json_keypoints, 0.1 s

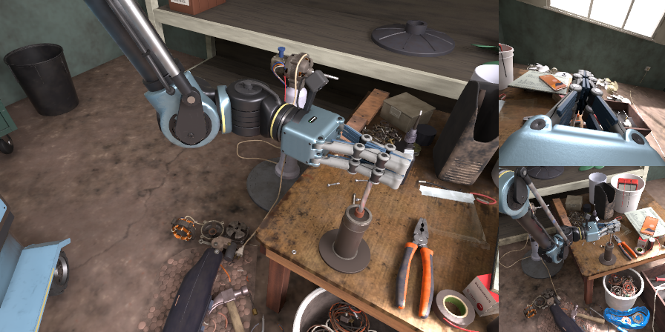R 24 -919 231, -76 -65 0, -65 76 0, 0. Camera -251 -660 530, 72 -15 -68, -20 -98 0
{"arm": {"points": [114.7, -840.3, 231.1, 30.3, -926.1, 230.7, 17.2, -911.0, 230.6]}}

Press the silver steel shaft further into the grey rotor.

{"arm": {"points": [115.4, -840.2, 215.4, 30.8, -925.9, 214.9, 17.8, -910.7, 214.8]}}
